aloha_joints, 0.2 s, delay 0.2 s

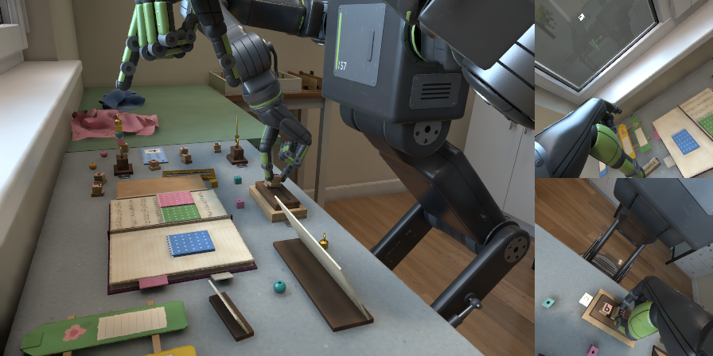R joints 99 0 -108 98 -56 70 87, 284 68 58, 19 2 -98, -98 1 -19, 5, tips 15 32 124, 16 57 125, 7 45 63, -10 43 56, -22 42 51. L joints 80 57 -48 112 68 -98 44, 487 278 268, 0 0 -100, -100 0 0, 72, tips 15 12 123, 16 -105 124, 6 -43 74, -10 -40 66, -22 -39 60. Torso joints 343. Base. Camera 556 735 330, -33 -87 -36, -94 34 2
[1.401, 1.003, -0.845, 1.949, 1.192, -1.712, 0.765, 0.75, 0.015, 0.012, 0.123, 0.016, -0.105, 0.124, 0.006, -0.043, 0.074, -0.010, -0.040, 0.066, -0.022, -0.039, 0.060, 1.720, 0.006, -1.882, 1.717, -0.983, 1.213, 1.512, 0.05, 0.015, 0.032, 0.124, 0.016, 0.057, 0.125, 0.007, 0.045, 0.063, -0.010, 0.043, 0.056, -0.022, 0.042, 0.051, 0.343, 0.000, 0.000, 0.000]

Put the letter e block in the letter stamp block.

[1.401, 1.003, -0.845, 1.949, 1.192, -1.712, 0.765, 0.75, 0.015, 0.012, 0.123, 0.016, -0.106, 0.124, 0.006, -0.043, 0.074, -0.010, -0.040, 0.067, -0.021, -0.039, 0.060, 1.708, 0.006, -1.895, 1.725, -0.998, 1.200, 1.511, 0.00, 0.016, 0.044, 0.120, 0.018, 0.046, 0.121, 0.007, 0.045, 0.063, -0.010, 0.043, 0.056, -0.022, 0.042, 0.051, 0.343, 0.000, 0.000, 0.000]
